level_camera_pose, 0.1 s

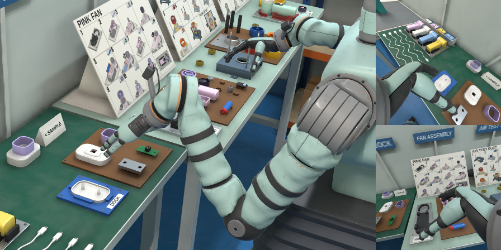R 215 702 1583, -57 62 -54, -65 6 76, 81, tips 13 -10 103, 18 89 104, 3 90 105. L -74 721 1180, -26 66 71, 65 -43 63, 81, tips 13 10 103, 18 -89 104, 3 -90 105. Base. Camera 897, 5 50 87, 100 -10 0
R554675646443562446435506576081t500500500i500500500m500500500 L481680545474566571565457563081t500500500i500500500m500500500 B500500500

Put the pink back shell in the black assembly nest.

R552678647439563453443506582081t500504501i500496501m500496500
